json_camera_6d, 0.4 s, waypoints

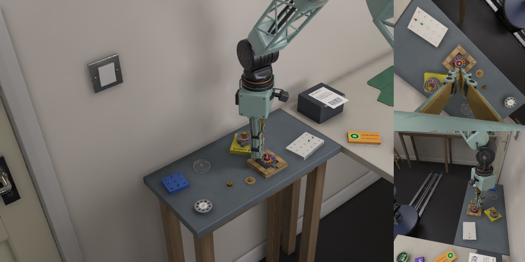R 185 60 1455, 7 80 60, -32 59 -74, 4. Camera 990, -7 -80 -60
{"arm": {"position": [0.185, 0.060, 1.455], "rotation": [0.944, 0.138, -0.298, -0.321, 0.586, -0.745], "gripper": 0.004}}

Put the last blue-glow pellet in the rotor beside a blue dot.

{"arm": {"position": [0.185, 0.065, 1.459], "rotation": [0.945, 0.144, -0.294, -0.321, 0.585, -0.745], "gripper": 0.000}}
